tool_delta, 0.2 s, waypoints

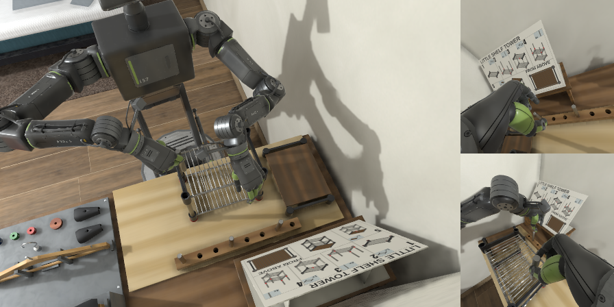R -162 828 441, 33 86 39, 76 0 -64, 3, tips 16 35 124, 17 60 125, 7 45 63, -10 43 56, -22 41 51. L 33 898 342, -3 98 -20, -59 14 79, 21, tips 15 -22 124, 15 -72 125, 7 -43 74, -10 -40 66, -21 -39 59. Base. Camera 1208, -1 88 47, 100 1 0

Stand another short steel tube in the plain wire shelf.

R514450513508500486497t502515495i501485495m500500500r500499500l500500500 L529504536496496511501t500500500i500500500m500500500r500500499l501500500 B500500500
